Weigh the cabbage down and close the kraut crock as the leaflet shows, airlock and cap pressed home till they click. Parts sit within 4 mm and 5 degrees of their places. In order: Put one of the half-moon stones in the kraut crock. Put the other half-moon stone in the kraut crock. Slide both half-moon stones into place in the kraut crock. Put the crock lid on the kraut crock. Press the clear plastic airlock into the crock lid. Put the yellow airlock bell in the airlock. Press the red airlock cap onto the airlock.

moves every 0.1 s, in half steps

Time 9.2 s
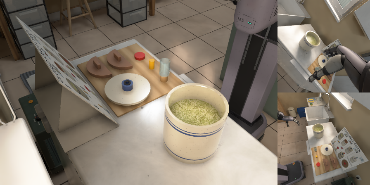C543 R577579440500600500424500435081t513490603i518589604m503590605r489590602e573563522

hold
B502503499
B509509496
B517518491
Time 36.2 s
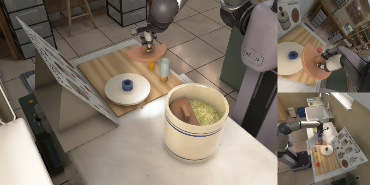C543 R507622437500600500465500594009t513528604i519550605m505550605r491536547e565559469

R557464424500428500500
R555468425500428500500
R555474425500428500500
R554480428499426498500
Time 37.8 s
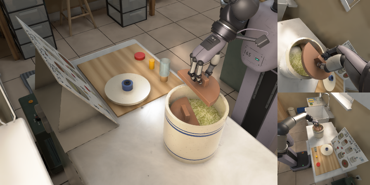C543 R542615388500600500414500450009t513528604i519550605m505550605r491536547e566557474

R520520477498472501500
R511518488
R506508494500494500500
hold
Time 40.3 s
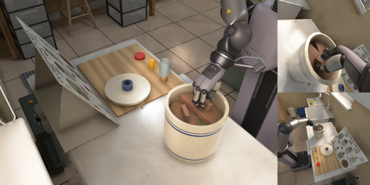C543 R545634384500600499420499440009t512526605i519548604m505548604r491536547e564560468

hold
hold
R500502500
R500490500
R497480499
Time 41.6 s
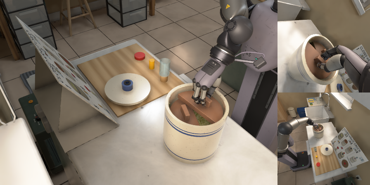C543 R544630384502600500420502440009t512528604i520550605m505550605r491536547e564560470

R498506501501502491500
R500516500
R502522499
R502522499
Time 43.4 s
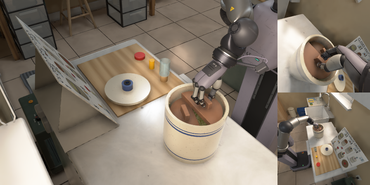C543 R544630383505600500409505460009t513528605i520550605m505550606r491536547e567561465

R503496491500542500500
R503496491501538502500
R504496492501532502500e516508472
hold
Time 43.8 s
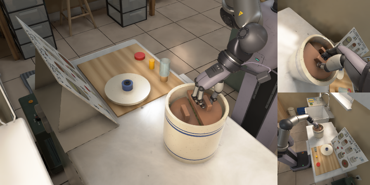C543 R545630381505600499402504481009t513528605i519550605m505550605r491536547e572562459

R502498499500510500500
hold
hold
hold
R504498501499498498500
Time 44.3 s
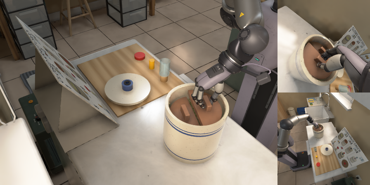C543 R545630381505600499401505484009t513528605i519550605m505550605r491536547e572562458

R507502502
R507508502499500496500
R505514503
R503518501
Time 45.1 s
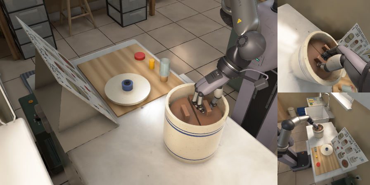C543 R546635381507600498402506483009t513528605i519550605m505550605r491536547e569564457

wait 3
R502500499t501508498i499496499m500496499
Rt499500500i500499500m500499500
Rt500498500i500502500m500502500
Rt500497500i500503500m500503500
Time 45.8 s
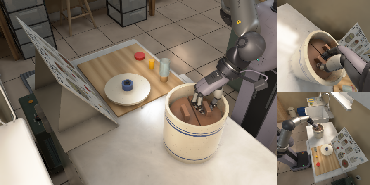C543 R546636381507600498402506484013t512526605i519551605m505552606r491536547e568564457

Rt500497500i500503500m500503500
hold
Rr500499503
Rr500499504
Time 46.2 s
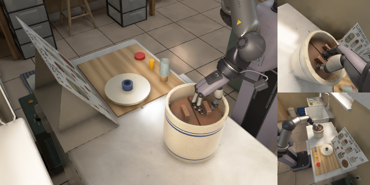C543 R546636381507600498402506483017t512524605i519554605m505554606r491535549e568564457

R500494500t500493500i500507500m500507500r500499504
R500486500t500485500i500516500m500516500r500499505
R500480500t500478500i500523500m500521500r500499504
R501476502t501476500i500526500m500525500
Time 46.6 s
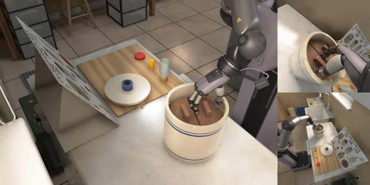C543 R546634381507600498402506483051t512508605i520572606m505571606r491534554e569564458

R501474502t501478498m500522499
R502474499r500500501
R502478499501500502500t500487497i500505499
R497480499t500487496
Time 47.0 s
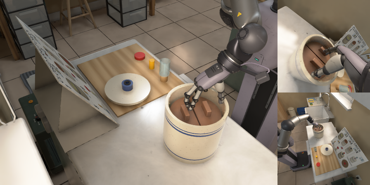C543 R545630381506600498401506484078t513498605i520587605m505589605r491534555e569563459

R491486499501500504500t500486496m500502500
R486492496501500504500t499486495m500501500
R482498495502500506500t499487495
R480500496502500506500
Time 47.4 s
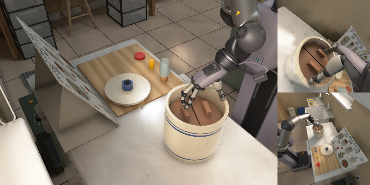C543 R542628381503600499401503484081t512484601i520587605m505590605r491534555e569563458

R478500497502500506500t500498499
R478500497502500506500t502505502
R482500497t502507503
Rt500506503
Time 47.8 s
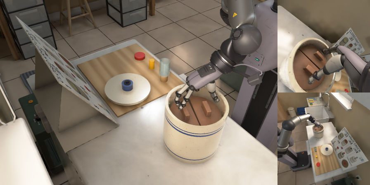C543 R538629380501600500401501484081t514487602i520587605m505590605r491534555e569564457

Rt499504502
hold
hold
R502516499e493504498
R500530500e492508494
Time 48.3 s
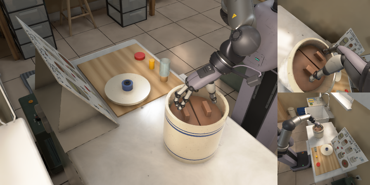C543 R538630380500600500401500484081t512490603i520588605m505590605r491534555e568564457

R500538500e493510492
R500534500e497508490
R502520499
hold
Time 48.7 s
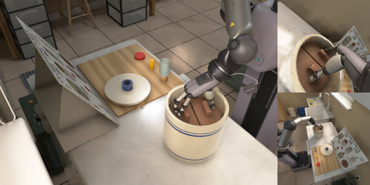C543 R538635380500600500401500484081t512489603i520588605m505590605r491534555e567566455

hold
Rt500504501i500496500m500495500
R500500500t500505501i500495500
Rt500499500i500499500m500495500
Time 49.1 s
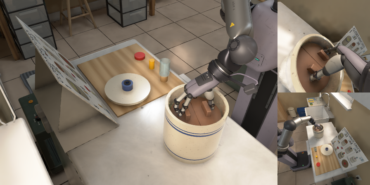C543 R537635380500600500401500484080t513492604i519583606m505586605r491534555e567566455

R500502500t500498500i500503499m500495500
Rm500495500
Rm500495500
Rm500495500
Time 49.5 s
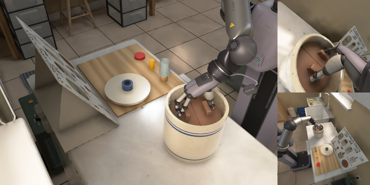C543 R537636380500600500401500484080t513489603i519585606m505580605r491534555e567566455

Rm500495500
Rm500495500
Rt500504501m501500500
Rt500510503i501500500m500498500r500500499
Rt500514503i500498501m500496500r500500498
Rt500516503i500496501m500493500r500500497
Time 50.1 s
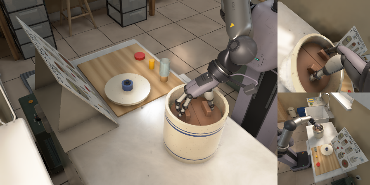C543 R538636380500600500401500484077t513492604i520584606m505578605r491534555e567566455

Rt500514503m500492500
Rm500491499r500500498
Rt500511502r500500498
Rr500500498
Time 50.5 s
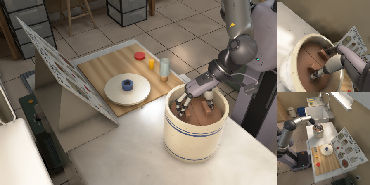C543 R538635380500600500401500484074t512494605i519582606m505578605r491534552e567566455

Rr500500498
Rr500500498
Rr500501498
Rr500501498
Rr500501498
hold
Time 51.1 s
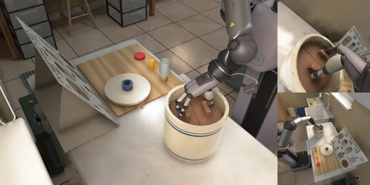C543 R538635380501600500401501484073t513495605i519582606m505578605r491535548e567566455

Rr500501499
hold
Rt500510502m500491500
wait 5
R500502500
hold
Rt501511502
hold
hold
Rt500510502
hold
hold
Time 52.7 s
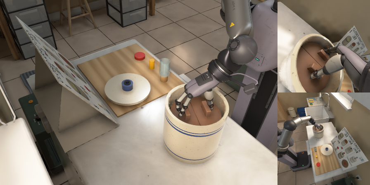C543 R538635380500600500401500484073t513495605i520582606m505578605r491536547e567566455

hold
hold
hold
hold
Rt500510502
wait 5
Rm499491500
hold
hold
hold
hold
R500500500500492500500
R500500500500482500500
R500500500500472500500
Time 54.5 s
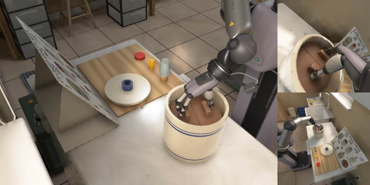C543 R538635380500600500402500481073t513494605i519582606m504578606r491536547e567565456

R500500500501466502500m501492499
R500500500500462500500t497510501
R502500499500460500500t496510501i501497500
R500500500500460500500t495509501i501497500e468500530
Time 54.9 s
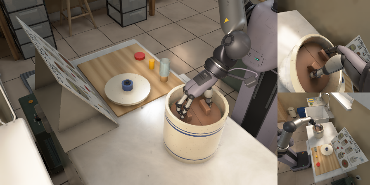C543 R537635380500600500409500459070t515496605i519582606m504577606r491536547e564564461

R499500498498462501500i501498500
R500500500498468501500t495510501i500498501m501490499
R500500500500476500500t495510501i500498501m501491499
R500500500500486500500t494510501
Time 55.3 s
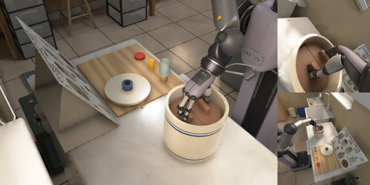C543 R537635380500600500418500442070t516496605i520582606m504576605r491536547e559564465

R502502499500492500500t493510501i501495501
hold
Rt492511501m502493500
Rt491511501
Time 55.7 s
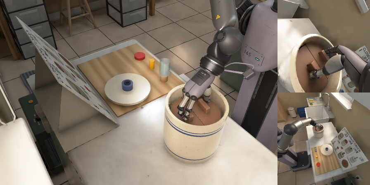C543 R537635380500600500420500440070t516496605i520581606m505576606r491536547e559565465

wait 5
Rt491511501
R502502499500496500500
R502502499500490500500i502497501
R502502499500482500500
R502502499502474499500i502496501
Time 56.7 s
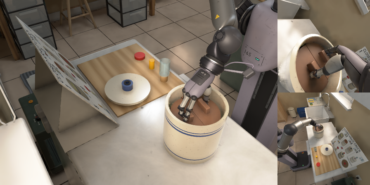C543 R537635380500600499422499437071t516496605i520583606m505576606r491536547e558565466

R502502499502470499500t491511500i501494501
R502504499502470499500
R502504499500474500500
R502504499500480500500i502497501
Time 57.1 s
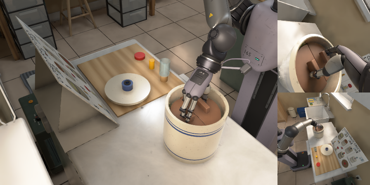C543 R537635380500600500433500426070t514496604i520581606m505575606r491536547e554566469

R502504499500486500500t492512501
Rt494512501
Ri500495501m500494499
Rt496512501i499494501
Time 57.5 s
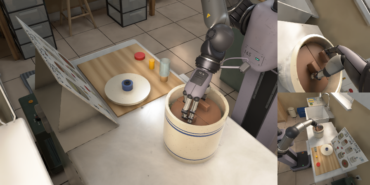C543 R537635379500600500437500422072t511495604i522583606m506576606r491536547e553567469

hold
Rt497512502i499496501m500493500
hold
Rt498512502
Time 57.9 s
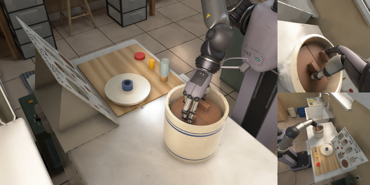C543 R538635379500600500437500422072t511495604i521583606m506576606r491536547e553567469

hold
Rt499512501i499494501
R498502501500502500500
R498502501500508500500i499495501
R497500499500514500500t499512502
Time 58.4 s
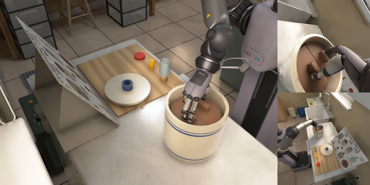C543 R537635380500600500436500423071t511495604i521581606m506576606r491536547e553566469

R497500499500518500500t500512502i499497501e509498489
R496500499500518500500
R497500497500516500500t502512502
R497500499500512500500
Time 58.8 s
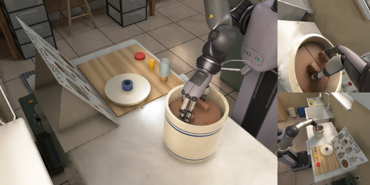C543 R537635379500600500428500430071t510495604i520582607m506576606r491536547e555566467

R499500498t503512502
Rt504512502m499493499
hold
Rt505512502
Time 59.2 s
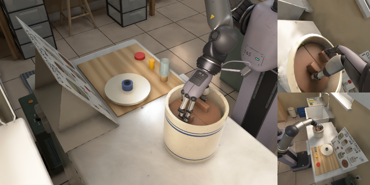C543 R536635379500600500426500432071t511495604i520581607m506575606r491536547e555566467

hold
hold
hold
Rt504512502
Rt502509502m499496500
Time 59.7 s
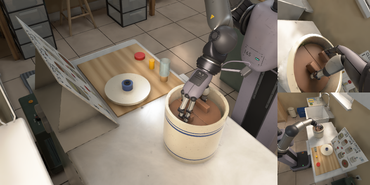C543 R536635379500600500426500432071t513495604i520581607m506575606r491536547e555566467

Rt500502500i500499500m500499500
Rt499499500i500501500m500501500
Rt500498500i500501500m500502500
Rt500498500i500501500m500504500
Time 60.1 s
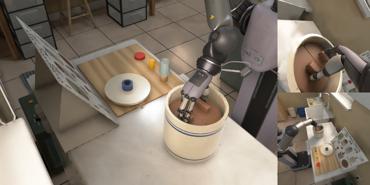C543 R536636379500600500426500432076t512491603i520582606m506577606r491536547e555566467

Rt500498500i500501500m500506500
Ri500503499m500512500r500499504
Ri500505498r500498505
R502500499i500507498m500507499r500498506
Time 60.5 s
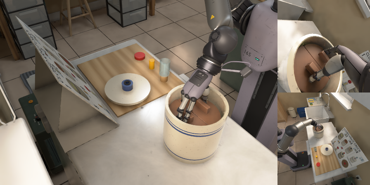C543 R536635379500600500426500432081t512489603i520584606m506588606r491535550e555566467

Ri500505498r500499505
hold
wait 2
Ri500503499
hold
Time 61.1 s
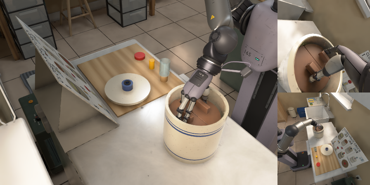C543 R537635379500600500426500432081t512489603i520586605m506590605r491534555e555566467

hold
hold
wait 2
R505498503
R508494504
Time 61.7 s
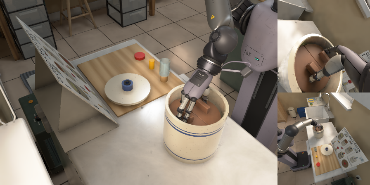C543 R537635379500600500426500433081t512489603i520588605m506590605r491534555e556566467

R508486504
R505480503
R503472501
R502466499
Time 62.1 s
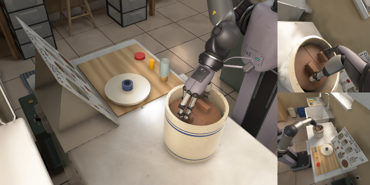C543 R537633380500600500426500433081t512489603i520588605m506590605r491534555e556565468

R502464499
R502468499
hold
hold
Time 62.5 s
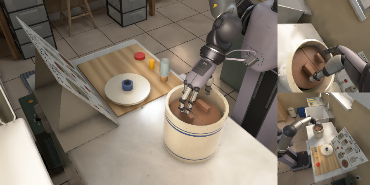C543 R538627380500600500426500433081t512489603i520588605m506590605r491534555e557564469

R502496499
hold
hold
R496482506
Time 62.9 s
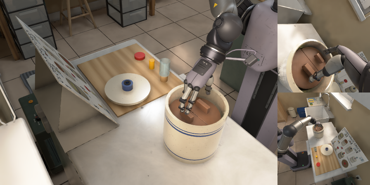C543 R538627380500600500426500432081t512489603i520588605m506590605r491534555e557564469

R486466515t500509501i500496500m499495500
R466464538500496500500t500516501i500488500m499488500e478500547
R447476564500492500500i500489500m500488500e464504571
R430490582500490500500t500506500i500492499m500489500e455510586
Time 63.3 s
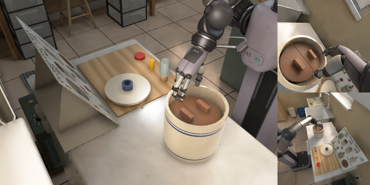C543 R531622387500600500428500430061t512503604i520576606m505579605r491534555e554564476

R421496591500488500500t500503500m500495500e455516593
R419504592500488500500t500503500m500499500e455524595
R419510592502488499500t500501500i500498500m500498500e459532593
R421520591502490499500e462538588
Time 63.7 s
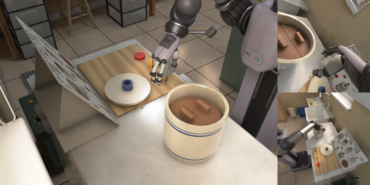C543 R516622404500600500433500425057t513505604i520574605m505575605r491534555e546567493

R422530589500490500500e467544585
R424540588500490500500e469548580
R427548585501490502500e474552574
R428554583503490501500
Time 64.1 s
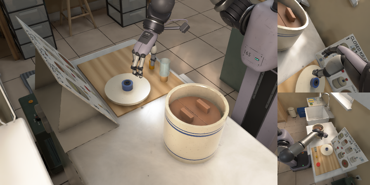C543 R502630420500600499438500421056t513505604i520573605m505574605r491534555e540576508

R429558580502490499500
R434562574500490500500
R442566567500492500500
R456568552501494502500
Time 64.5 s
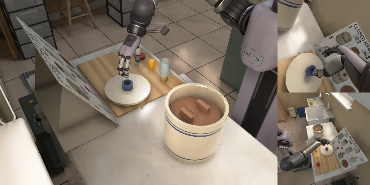C543 R492640432500600500443500418056t513505604i520573605m505574605r491534555e537585518

R468566536501496502500
R482558521
R492546509500498500500e489524506
R499528503
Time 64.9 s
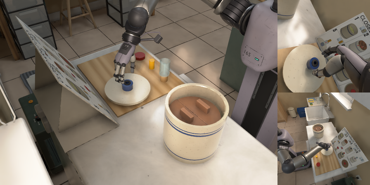C543 R487651437500600500444500417056t513505604i520573605m505574605r491534555e535591520

hold
hold
hold
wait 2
R503512497
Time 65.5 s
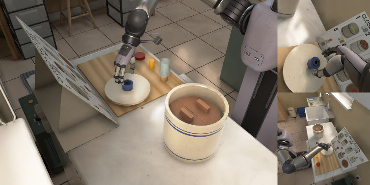C543 R487652437500600500445500417056t513505604i520573605m505574605r491534555e535592520

R503524497
R503536497
R501538497
R501534497
